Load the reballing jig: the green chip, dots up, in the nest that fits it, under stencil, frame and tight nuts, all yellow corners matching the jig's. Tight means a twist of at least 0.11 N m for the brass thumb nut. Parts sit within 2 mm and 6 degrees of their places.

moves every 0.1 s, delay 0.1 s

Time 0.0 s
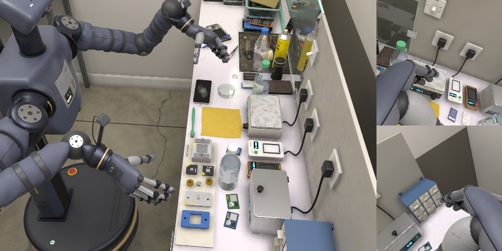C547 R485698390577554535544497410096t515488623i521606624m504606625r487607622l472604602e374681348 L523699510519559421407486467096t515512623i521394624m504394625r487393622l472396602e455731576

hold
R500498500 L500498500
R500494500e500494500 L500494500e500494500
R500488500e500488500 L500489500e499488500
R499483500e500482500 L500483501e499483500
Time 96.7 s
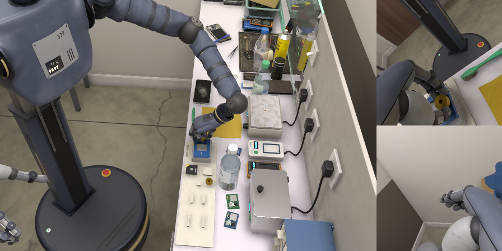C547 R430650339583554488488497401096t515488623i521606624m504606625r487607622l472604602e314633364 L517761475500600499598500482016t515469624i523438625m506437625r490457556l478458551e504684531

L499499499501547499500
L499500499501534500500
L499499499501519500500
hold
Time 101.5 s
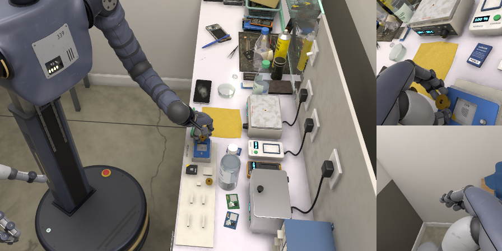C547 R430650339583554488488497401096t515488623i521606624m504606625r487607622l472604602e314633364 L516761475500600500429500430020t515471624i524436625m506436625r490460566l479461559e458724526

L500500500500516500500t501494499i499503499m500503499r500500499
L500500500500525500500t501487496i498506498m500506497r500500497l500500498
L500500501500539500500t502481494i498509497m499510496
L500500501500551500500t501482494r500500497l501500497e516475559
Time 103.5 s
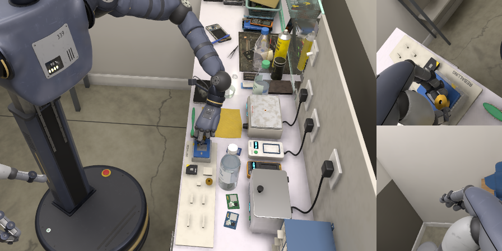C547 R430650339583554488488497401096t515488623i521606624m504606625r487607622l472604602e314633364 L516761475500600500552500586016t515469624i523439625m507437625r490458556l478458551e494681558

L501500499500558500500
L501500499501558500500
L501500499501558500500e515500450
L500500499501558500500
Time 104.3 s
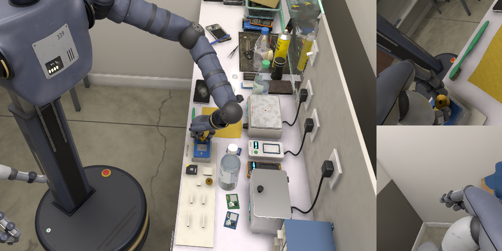C547 R430650339583554488488497401096t515488623i521606624m504606625r487607622l472604602e314633364 L517761475500600499581500442016t516469624i523439625m507437625r490458556l478458551e505684524

L499500499501515500500
hold
L499500499501501499500
Lt499482494i499508498r500499500
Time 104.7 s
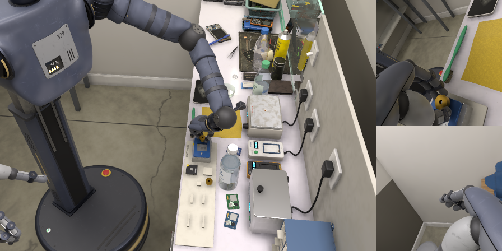C547 R430650339583554488488497401096t515488623i521606624m504606625r487607622l472604602e314633364 L517761475499600500568500427016t516469624i523439625m507437625r490458556l478458551e506684521

L500500500500500500500
hold
hold
L499500500500498500500t500488497i499505499m499506498
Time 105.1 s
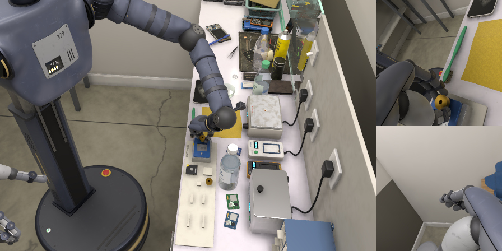C547 R430650339583554488488497401096t515488623i521606624m504606625r487607622l472604602e314633364 L517761475500600500568500427016t515469624i524439625m507437625r490457556l478458551e506684520

L499500500500495500500t500497500i500501500m500502500
L499500500500488500500t500501500i500499500m500499500
L500500499500478500500t500502500i500497500m500498500e499500507
L500501500500463500500t500503499i500496499m500497499
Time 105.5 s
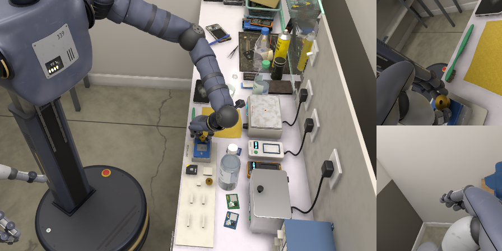C547 R430650339583554488488497401096t515488623i521606624m504606625r487607622l472604602e314633364 L517761475500600500577500436020t515471624i524438626m507436625r490457556l478458551e505684521

L500500500500449500500i500497500
L500500501500443500500t500501500m500498500e494502536
L501500502500442500500i500498500r500502502l500501502
L500499501499442499500t500500501r500501504l500501504
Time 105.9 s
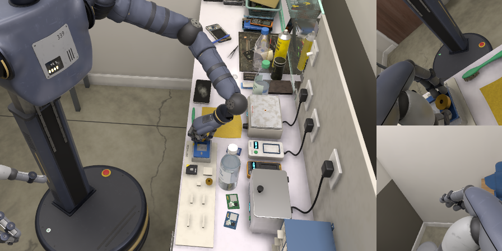C547 R430650339583554488488497401096t515488623i521606624m504606625r487607622l472604602e314633364 L517761475500600501600500506025t515473624i524434625m507433625r490457556l478459551e504685531

L500499501499442499500
L500500501499441500500r500500503l501501504e483490550
L499500501499443500500t500501500m500499500r500500503
L499499500499451500500r500500503l501501503
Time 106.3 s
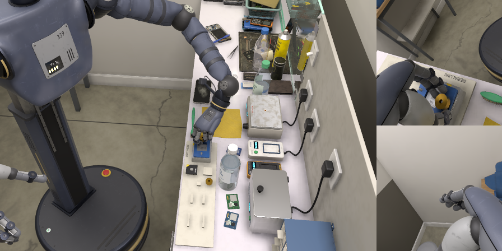C547 R430650339583554488488497401096t515488623i521606624m504606625r487607622l472604602e314633364 L517761475500600501560499580026t515473625i524433625m506433625r490459561l478460556e497684551

L499499500499459499500r500500502
L500500500500463499500r500500502l500500502
L499500500500465500500r500500502
L498500499499468500500e488503513
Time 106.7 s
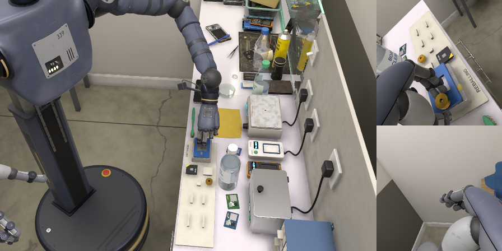C547 R430650339583554488488497401096t515488623i521606624m504606625r487607622l472604602e314633364 L517761475500600501503499600027t514474624i524433625m506432625r490459564l478461559e492678563

L498500499499469500500r500501501e480517512
L498500499500468500500r500501501e472530509
L499500499500463500500e464540505
L501500500500458500500
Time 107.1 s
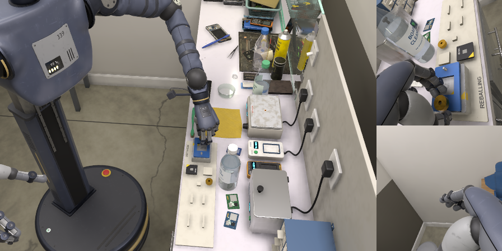C547 R430650339583554488488497401096t515488623i521606624m504606625r487607622l472604602e314633364 L516761475499600500457500590027t514474624i524433625m506432625r490460566l478461559e485684568

L501500500501453499500
L501500500501447499500
L501500500501443499500
L500500500501441500500
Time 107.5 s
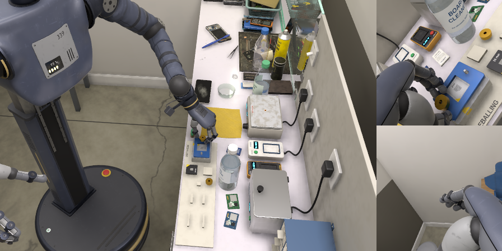C547 R430650339583554488488497401096t515488623i521606624m504606625r487607622l472604602e314633364 L516761475500600499408500538027t514474624i524433625m506432625r490460566l478461559e468704563

L500501499501441500500
L499501499501441500500e480532431
L499500498502447501500
L499500498502459501500
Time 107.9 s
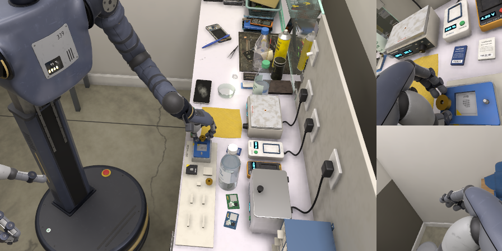C547 R430650339583554488487497401096t515488623i521606624m504606625r487607622l472604602e314633364 L516761475501600499411500455027t514474624i524433625m506432625r490460566l478461559e455722538

L499500498501474501500
L499500499501488500500
L499500499
hold
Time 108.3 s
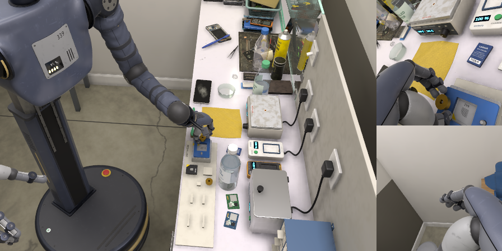C547 R430650339583554488488497401096t515488623i521606624m504606625r487607622l472604602e314633364 L516761475500600500430500428027t514474624i524433625m506432625r490460566l478461559e454725523

hold
hold
Lt501496500i500502500m500503500
L500500500500502500500t501494500i500504500m500505500
L500500500500505500500
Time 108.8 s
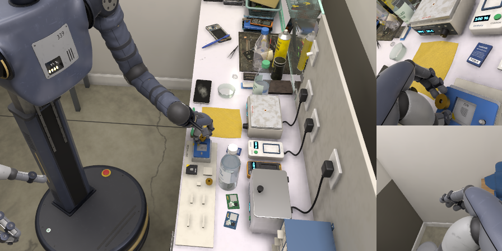C547 R430650339583554488488497401096t515488623i521606624m504606625r487607622l472604602e314633364 L516761474500600500430500429024t515472624i524434625m506434625r490460566l478461559e454725523

L500500501500508500500t500497500i500504500m500504500
L500500501500516500500t500494499i499501500m500503499
L500500500500525500500t501483495i498506498m499507497r500500498l501500498e506494532
L500500501500539501500t502476490i498510496m499510495r500500497
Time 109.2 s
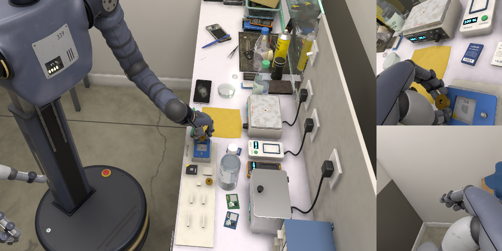C547 R430650339583554488488497401096t515488623i521606624m504606625r487607622l472604602e314633364 L516761475500600500418501443018t516470625i524436625m506436625r490460566l478461559e454725527

L501500501499550501500t501480493i499508497m500509496r500500497l501500497
L501500501499556500500i499509498m500510497r500500497e520468564
L500499501499557500500m500510497r500500497l501500498
L500500501499557500500i499508498r500500497l500500498
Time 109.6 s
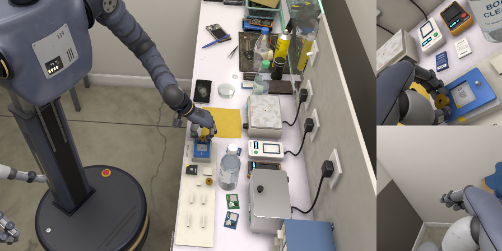C547 R430650339583554488488497401096t515488623i521606624m504606625r487607622l472604602e314633364 L516761475500600501401500513016t516468624i523437625m506437625r490460562l479461556e460716550

L500500500499556500500t499482494m500509496r500500497l500500498e539446541
L500500500499550500500t499484495i499506498m500508497l500499498
L500500500499544501500t499486495m500507497r500499497l500499498
L500500500499541501500t500487496i499504499l500499498
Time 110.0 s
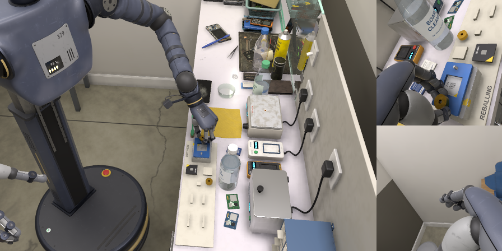C547 R430650339583554488488497401096t515488623i521606624m504606625r487607622l472604602e314633364 L516761475500600501439500579016t515468624i523438625m506437625r490460559l479460553e475695567

L501499501499537501500l500499498
L501499501500534500500t501487497r500499499
L501500501500534500500t500487496l500499499
L501500500499534501500t499486496r499498499
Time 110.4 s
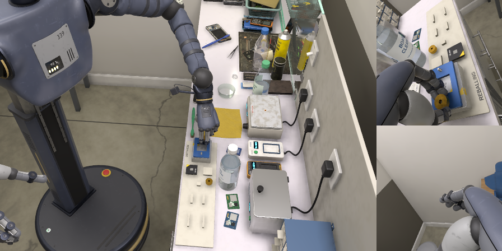C547 R430650339583554488488497401096t515488623i521606624m504606625r487607622l472604602e314633364 L516761475501600501489499599017t516469624i523437625m506437625r490459557l478459551e487683567

L501500500499535501500t498487496
L500499499500535500500
L500499499500535500500t498488496i500506498
L500499499500534500500
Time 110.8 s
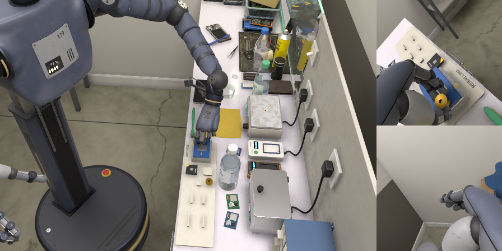C547 R430650339583554488488497401096t515488623i521606624m504606625r487607622l472604602e314633364 L517761475500600500538500592017t516469624i523437625m506437625r490457556l478458551e491684560

L500499499500534500500
L499500500500535500500t497486496m500505498
L499500501500535500500
L499499501501534500500
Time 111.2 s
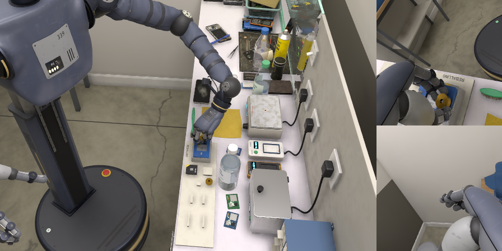C547 R430650339583554488488497401096t515488623i521606624m504606625r487607622l472604602e314633364 L517761475500600499579500562016t516468624i524436625m506439625r490457556l478458551e495688549

L499500500501534500500
L499500501501534500500
L499499501501535500500t495488496
L499500501501535500500
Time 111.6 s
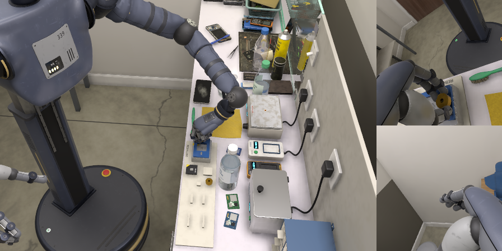C547 R430650339583554488487497401096t515488623i521606624m504606625r487607622l472604602e314633364 L517761474500600499599500516016t518468624i524436625m506439624r490457556l478458551e500689537

L499500502501534500500
L499500502500534500500t493488496m501502499
L499500502500535499500
L500500503501535499500t500490497i498509498m500501500e505494485
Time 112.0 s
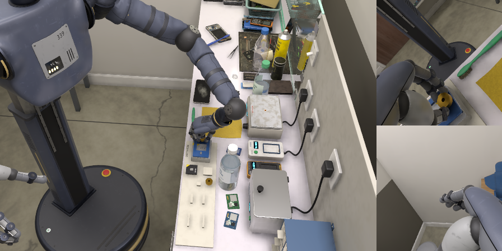C547 R430650338583554488487497401096t515488623i521606624m504606625r487607622l472604602e314633364 L517761474499600499594500466015t512467624i524435625m506440624r490457556l478458551e502689527

L500500502501534499500
L501500501501530500500e508487488
L500500501500517500500i499508498
L501500501
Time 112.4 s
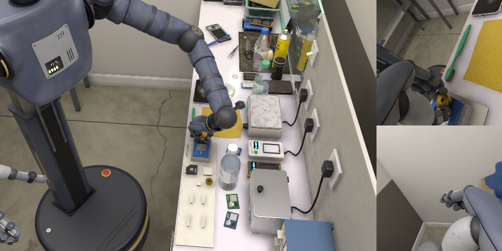C547 R430650339583554488488497401096t515488623i521606624m504606625r487607622l472604602e314633364 L516761474500600500569500428016t514468624i524435626m506439625r490457556l478458551e505686521

Lt501490498m501501500
L501500501500500500500t502492498i499507498m501500500
Lt502493498i499506498
Lt501495499i499504499
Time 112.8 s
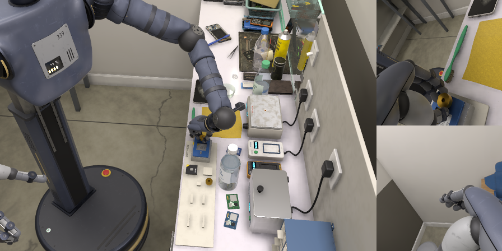C547 R430650339583554488488497401096t515488623i521606624m504606625r487607622l472604602e314633364 L516761474499600500568500426015t512467624i524435626m506440625r490457556l478458551e505685520

Lt500499500i500501500
Lt499501500i500499500m500499500
Lt500502500i500498500m500497500
Lt500503500i500497500m500496500
Lt500505500i500496500m500495500r500500501l500500501
Lt502504500i499499499m500495500r500502504l500502504
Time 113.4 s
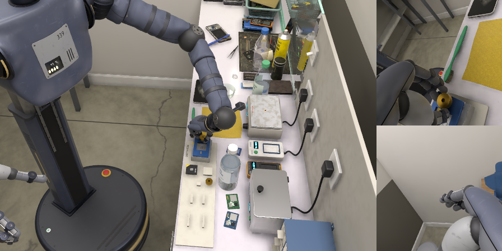C547 R430650339583554488488497401096t515488623i521606624m504606625r487607622l472604602e314633364 L516761475500600500568500427020t512470624i525433626m506437625r490457556l478458551e505685521

Lr500501503l500501503
L500500500t503501500m500498501r500502506l501502505
Ll501500503
Lr500500504l500500503
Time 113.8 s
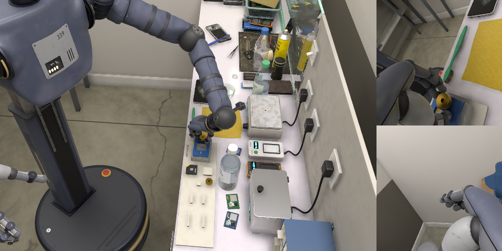C547 R430650339583554488488497401096t515488623i521606624m504606625r487607622l472604602e314633364 L517761475500600500568500427027t514474624i524432625m506432625r490459560l478460555e505685521

L500497500r500500502l500500502
L500493500i500501500r500500502
L500488500r500500502e505490502
L500485500l501500501e507485502
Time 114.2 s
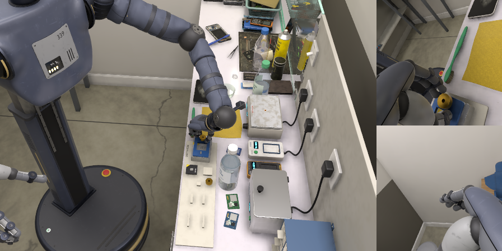C547 R430650339583554488488497401096t515488623i521606624m504606625r487607622l472604602e314633364 L517760475500600500568500427027t515474624i524432625m506432626r490460565l478460558e505684521

L500483500e506486503
L499485500500500500500e505488503
L500491500l500501501
L500497500
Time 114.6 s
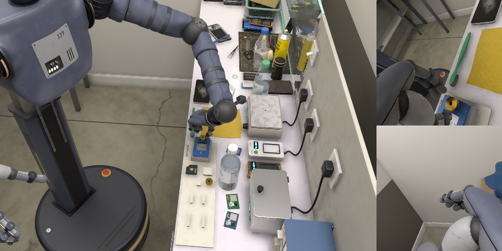C547 R430650339583554488488497401096t515488623i521606624m504606625r487607622l472604602e314633364 L517753475500600500568500427027t515474624i524433625m506432626r490459566l479460559e508678522

hold
hold
L500500494499492497500
L499500488498483493500
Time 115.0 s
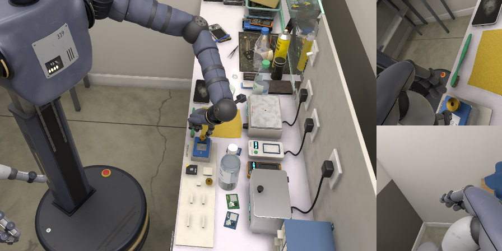C547 R430650339583554488488497401096t515488623i521606624m504606625r487607622l472604602e314633364 L517752475500600500569499428027t515474624i524433625m506432626r490460566l478461560e508678523

L498501483495476488500
L498501480492471484500
L498501478488469482500
L497501477484468481500
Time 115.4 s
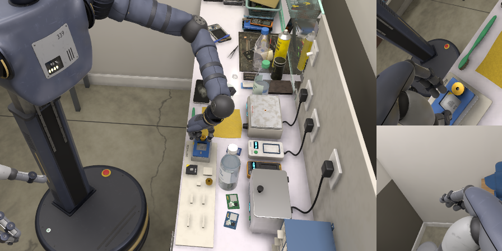C547 R430650339583554488488497401096t515488623i521606624m504606625r487607622l472604602e314633364 L517753466521598495589479459027t515474624i524433625m506432626r490460566l478461560e508679526

L497501476480468484500
L498501475477469489500e493504527
L499501475476470496500
L500501475475469502500
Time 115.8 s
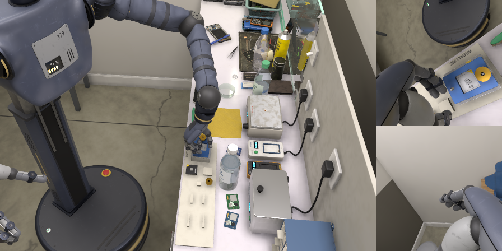C547 R430650339583554488488497401096t515488623i521606624m504606625r487607622l472604602e314633364 L517753455545588485589456512027t515474624i524433625m506432626r490460566l478461560e505681536

L501501474477468508500
L502500475480468513500
L502500474484468517500
L503502475488468519500
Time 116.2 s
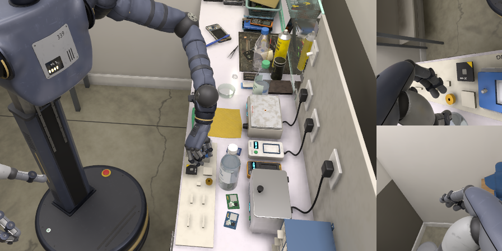C547 R430650339583554488488497401096t515488623i521606624m504606625r487607622l472604602e314634364 L517753444542588479575479563027t515474624i524433625m506432626r490460566l478461560e500686542

L502505478493471516500
L502508483496475512500
L500513489498483507500
L500516495499491502500
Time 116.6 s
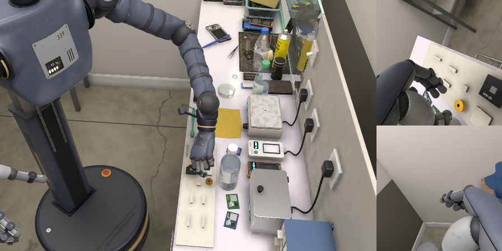C547 R430650339583554488488497401096t515488623i521606624m504606625r487607622l472604602e314634364 L518756436530594485545500589027t515474624i524433625m506432626r490460566l478461560e498692538

L500511498500497500500
hold
L500500500
hold
L500501500
L505505498
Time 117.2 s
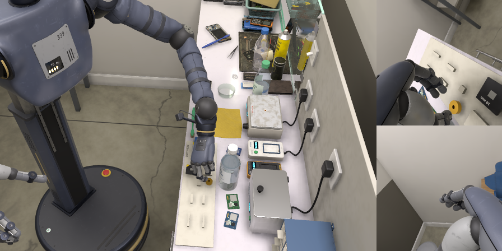C547 R430650339583554488488497401096t515488623i521606624m504606625r487607622l472604602e314634364 L518760435530594486541501591027t515474624i524433625m506432626r490460566l478461560e496695536

L508511496
L508516496
L505518498
L502515499
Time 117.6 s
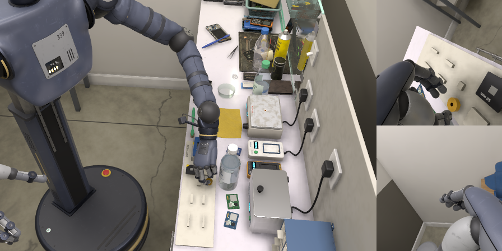C547 R430650339583554488488497401096t515488623i521606624m504606625r487607622l472604602e314634364 L521764434530595486541501591027t515474624i524433625m506432626r490460566l478461560e496696533

L500511500
L499508501
L499505500
L500502500
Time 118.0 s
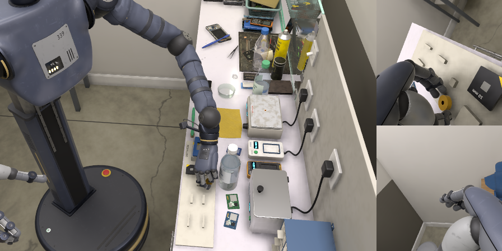C547 R430650339583554488488497401096t515488623i521606624m504606625r487607622l472604602e314634364 L521769433530595486541501591027t515474624i524433625m506432626r490460566l478461560e495698532

Li500499501
hold
hold
Lt500496500i500505500m500506500
hold
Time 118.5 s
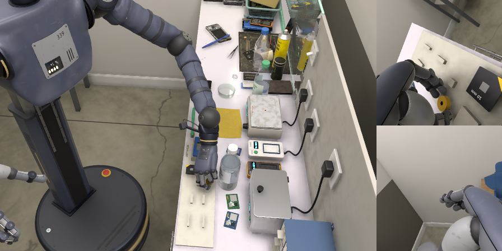C547 R430650339583554488488497401096t515488623i521606624m504606625r487607622l472604602e314634364 L521769433530594486541501591026t515474624i523433625m506432626r490460566l478461560e495698532

Lt500496500i500506500m500506500
Lt500499500i500502499m500501499
Lt500494498i500504498m500503498r500500499l501500499
Lt501488497i499506498m500505497r500500497l501500497
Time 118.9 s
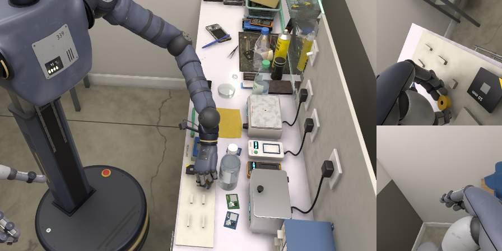C547 R430650339583554488488497401096t515488623i521606624m504606625r487607622l472604602e314634364 L521769433530594486541501591020t515472625i524436626m506437626r490460566l478461560e495698532

Lt501486496i499507498m500507497
Lr500500497l501500497
L501500501i499508498m499507498r500500497l501499497
L501498501
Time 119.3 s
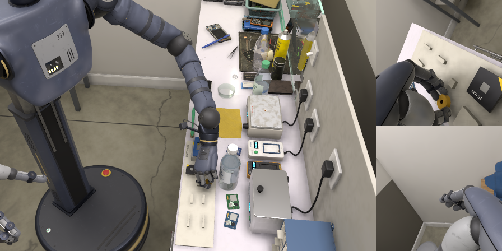C547 R430650339583554488488497401096t515488623i521606624m504606625r487607622l472604602e314634364 L521769433530594486541501591018t515469624i524436625m507437625r490460562l479461556e495698532

L501495501r500500497l500500498
L500492500t500492498i499505499m500505498l500500498
L500490499r500499497l500500498
L500489499l500499498
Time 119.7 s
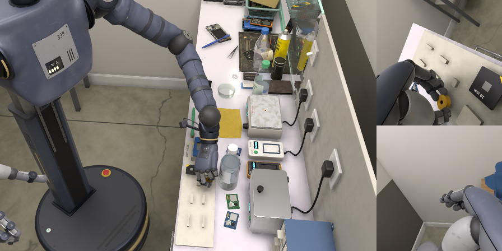C547 R430650339583554488488497401096t515488623i521606624m504606625r487607622l472604602e314634364 L521767434530594486541501591018t515470624i524437625m506438625r490460559l479460553e495698532

L500491500r500499498e504493502
L500495501
hold
Lr500499499l500499499
